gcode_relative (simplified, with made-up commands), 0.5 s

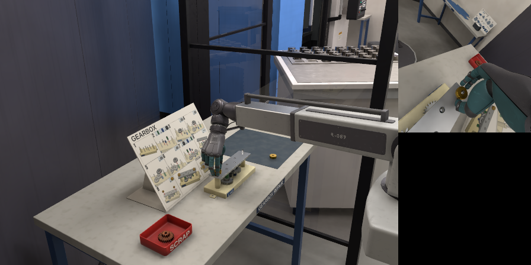R 685 -37 101, 0 0 -100, -25 97 0, 35, tips 15 23 122, 24 72 123, 7 73 123, -8 31 78, -18 32 70. Base. Camera 22 999 778, 53 -75 -39, -82 -57 -3

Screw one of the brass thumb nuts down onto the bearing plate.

G91 G1 X0.4 Y0.5 Z-0.1 A-0.1 B0.0 C-5.9 S12.7
M100 (thumb) 0.1 1.8 0.1
M100 (index) -0.3 -3.6 -0.3
M100 (middle) 0.0 -5.9 0.0
